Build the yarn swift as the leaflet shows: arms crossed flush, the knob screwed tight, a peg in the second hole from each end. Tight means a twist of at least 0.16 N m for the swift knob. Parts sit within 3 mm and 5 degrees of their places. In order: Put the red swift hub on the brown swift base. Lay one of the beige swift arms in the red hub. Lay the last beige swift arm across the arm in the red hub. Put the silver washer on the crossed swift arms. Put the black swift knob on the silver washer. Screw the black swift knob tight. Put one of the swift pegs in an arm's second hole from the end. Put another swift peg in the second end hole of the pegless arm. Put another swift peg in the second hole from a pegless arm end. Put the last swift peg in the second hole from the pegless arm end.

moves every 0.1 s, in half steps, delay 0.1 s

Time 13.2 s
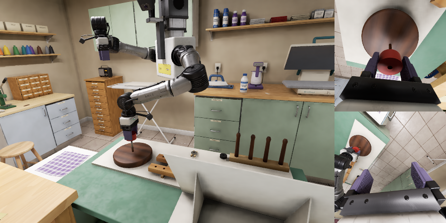C519 R413509506500600500453500588094e401486584 L454599444500600500477500403052e533530440

L500510500
L500510500
L500510500
L500510500
L500510500
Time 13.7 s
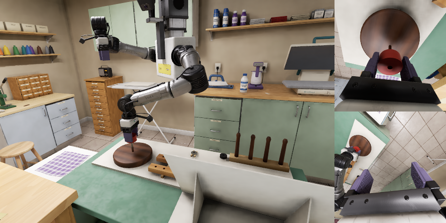C519 R413509506500600500453500588094e401486584 L454602443500600500477500403052e532531440

L500510500
L500510500
L500510500
L500506500
L500502500
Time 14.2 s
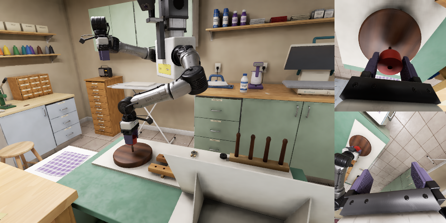C519 R413509506500600500453500588094e401486584 L454605443500600500477500403052e532532440

hold
hold
L500516500
L497532501
L497544501
L500546500
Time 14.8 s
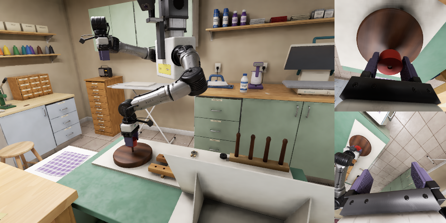C519 R413509506500600500453500588094e401486584 L454609444500600500477500403052e531534441

L500540500500500500500
L500530500500500500518
L500516500
hold
hold
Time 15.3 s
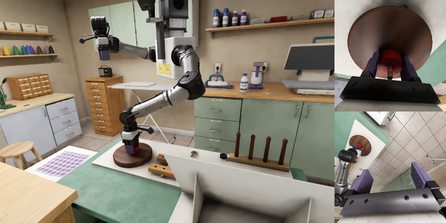C519 R413509506500600500453500588094e401486584 L454618444500600500477500403052e529538442

hold
hold
hold
hold
L518482492
L539468483500502500495
